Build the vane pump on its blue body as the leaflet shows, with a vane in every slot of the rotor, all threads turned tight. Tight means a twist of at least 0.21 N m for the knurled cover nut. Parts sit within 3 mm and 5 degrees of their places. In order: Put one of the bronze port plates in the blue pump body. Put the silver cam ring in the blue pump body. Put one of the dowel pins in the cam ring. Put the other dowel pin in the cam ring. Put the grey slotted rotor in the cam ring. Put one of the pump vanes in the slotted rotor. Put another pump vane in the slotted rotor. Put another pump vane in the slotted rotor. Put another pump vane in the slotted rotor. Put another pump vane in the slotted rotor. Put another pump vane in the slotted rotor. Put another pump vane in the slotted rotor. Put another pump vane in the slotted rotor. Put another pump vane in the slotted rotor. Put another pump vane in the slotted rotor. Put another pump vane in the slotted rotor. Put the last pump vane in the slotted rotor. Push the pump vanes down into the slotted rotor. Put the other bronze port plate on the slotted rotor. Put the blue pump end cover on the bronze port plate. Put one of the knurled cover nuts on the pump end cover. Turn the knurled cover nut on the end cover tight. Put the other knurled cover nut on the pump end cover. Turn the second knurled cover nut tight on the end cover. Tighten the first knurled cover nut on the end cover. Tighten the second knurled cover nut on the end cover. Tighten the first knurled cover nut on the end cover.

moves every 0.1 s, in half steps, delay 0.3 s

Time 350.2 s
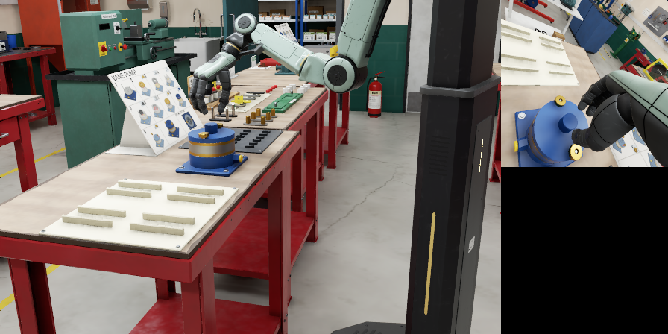C518 R475583651495600497412494453037t519528649i531585650m508584650r487548580e569556624

R501544506
R502536500
R500526500
R500518500
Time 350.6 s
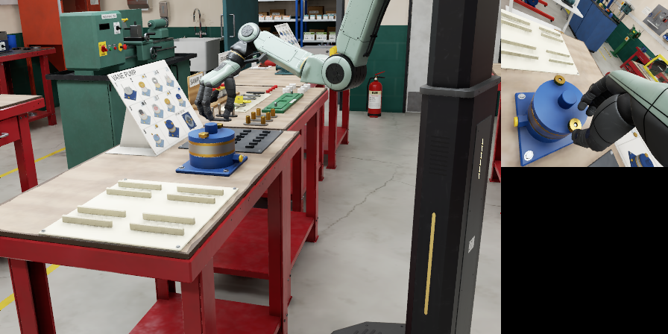C518 R478590660495600496412494453037t519528649i531585650m508584650r487548580e569555628

R500510500
R500504500
hold
hold
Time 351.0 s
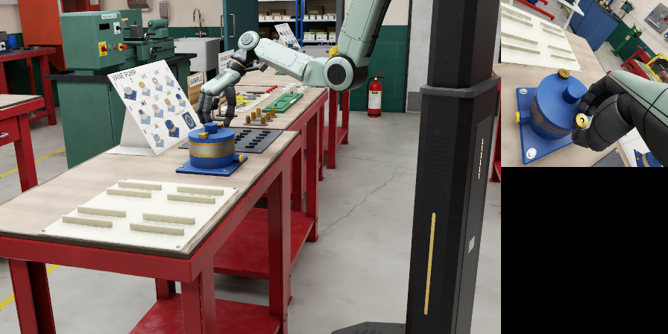C518 R478596660495600497412495453037t519528649i531585650m508584650r487548580e570555627

R502498498t500502500i500498500m500498500
R502498498502500500500t500505500i500495500m500495500
R502498500i500495500
R502500500500502500500t500504500i500495500m500495500
R500500500500514502500t500504500i500495500m500495500
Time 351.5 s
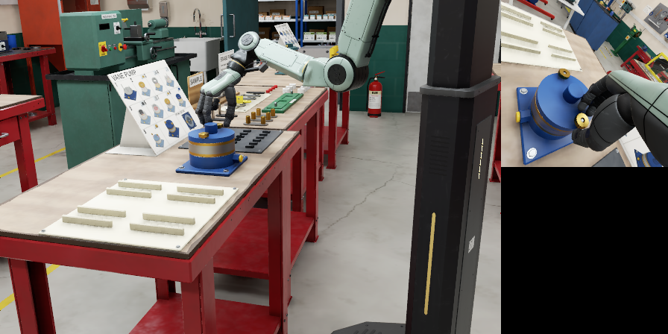C518 R478596660495600497412495453035t519529649i531583650m508583650r487548580e570556627

R500500500500528502500t500504500i500495500m500495500
R502498498500534500500t500499500i500494500m501500500
R502500498500534500500t501508498i499496499m500497498r500500499
R500500498500534500500t503523493i498490496m500489495r500500497
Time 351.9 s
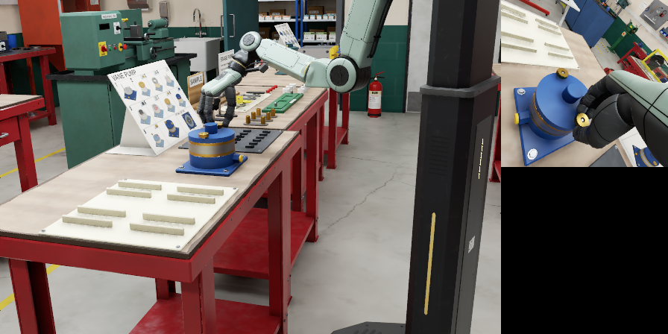C518 R478596660495600498409495459024t519534649i531577650m508578650r487548580e571556625

R500500500500534500500t505537485i497484493m499481491r500500496
R500498500500534502500t505531489i498487495m499484493r500500496
R500498500500534502500i497487495m499483493r500500496
R498498498500534500500t507530487i497486495m499485494r500500497
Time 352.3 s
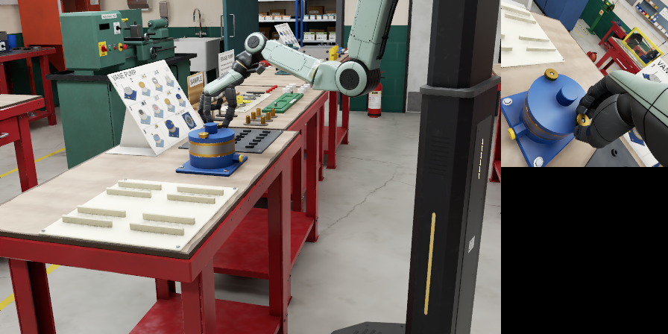C518 R478597659495600499401495485020t518536648i531574650m508577650r487548578e577558620

R498498498500534500500t505528488r500500497
R498498498500534502500t505529488r500501497
R498498498502530502500t506533485i497484494m500483492r500501497
R498498500502520502500t508534485r500501497
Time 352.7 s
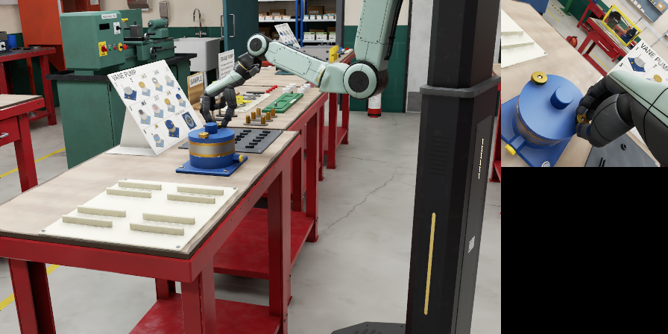C518 R478596659495600500401495511012t517541647i531571649m508574649r487548574e581559615

Rr500501497
hold
hold
Rr499502499
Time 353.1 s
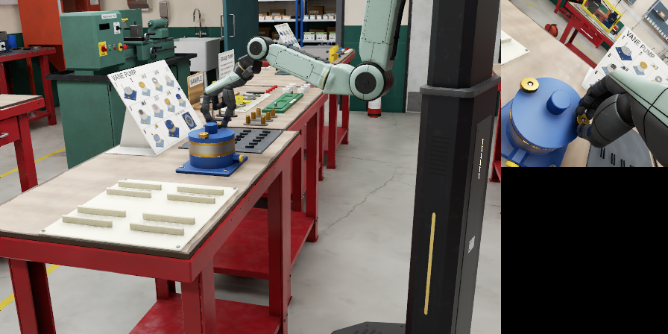C518 R478596659494600502404494529014t514540647i531571649m508575649r487549570e585559613

hold
Rt505519494i498492497m499489496r500501500
R498498502t500501500i500499500m500499500r501498501
R498496500t500501500i499500500m501500500r501498501
R498494500t500501499m501500499
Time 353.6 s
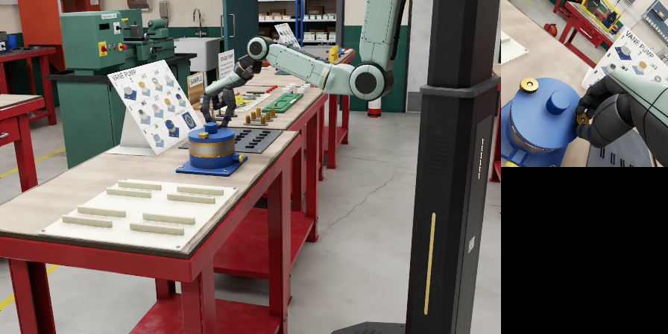C518 R478596659494600502404494529016t515539647i532572649m508576650r486552567e585559612

Rt500502499i499500499m500500499
Rt501502499m500500499
R502498500500494498500t501499499i500504499m500504499
R502498502500486498500t504494500i500509500m500508500r500499505
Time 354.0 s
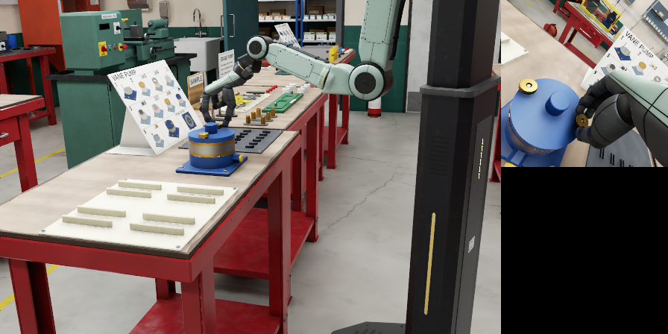C518 R478596659494600502404494529023t514535648i532574650m509578650r487550568e584559613

R500500502500474500500t505492501i499511501m500508500r500499507
R500500502500462500500t504494501i499506501m500503500r500500508
R500500502498454500500t502498501m500499500r500500506
R500498502498450500500
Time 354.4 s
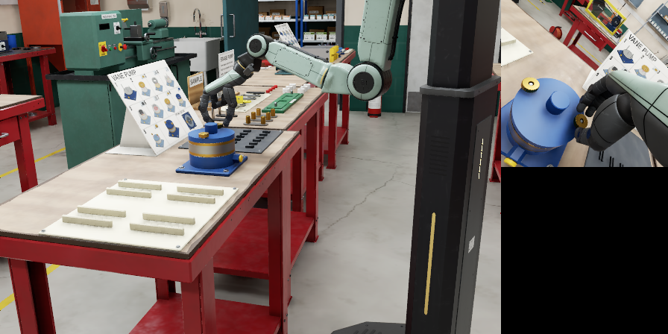C518 R478595659495600502403495524028t515533647i532579649m508582649r487549570e584559613

R500500502500446498500t500501500r500500502
R500502502500444498500
R500504502500452500500
R500504502500464500500
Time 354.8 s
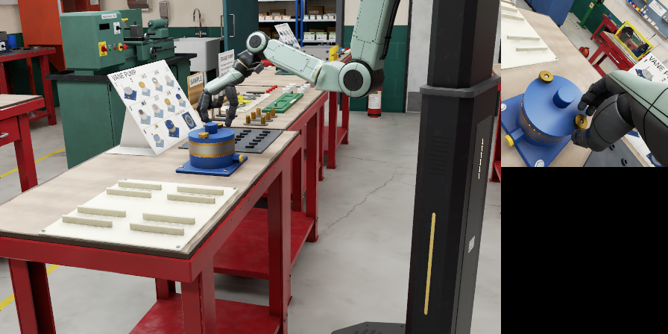C518 R478595659494600500401494486038t519527649i531585650m508585650r487549579e579558618

R500502500500478498500
R500502500
R500500500498498500500
hold
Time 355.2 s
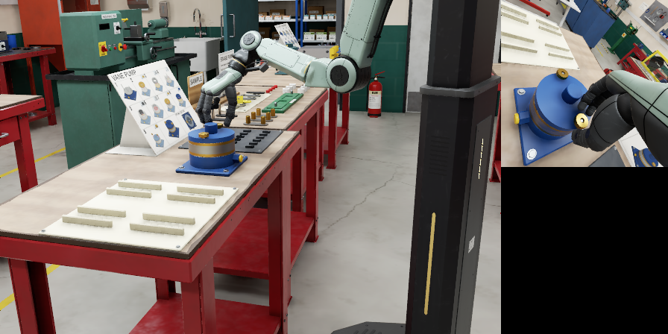C518 R478596660495600498411495454037t519528649i531585650m508585650r487549579e572556625

hold
R500502500t500503500i500497500m500497500
R500504500502502498500t500505500i500495500m500495500
Rm500495500
